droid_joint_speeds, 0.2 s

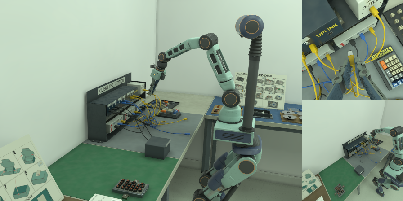R joints -3 21 -23 97 13 41 -9, 595 -161 1008, 36 -11 -93, -29 -96 0, 13. Torso joints 294. Base. Camera -86 1823 1536, 31 -91 -27, -94 -33 2

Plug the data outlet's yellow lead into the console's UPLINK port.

[0.45, 0.41, 0.44, -0.64, 0.35, 0.28, -1.07, 1.00, 0.000, 0.000, 0.000, 0.00]
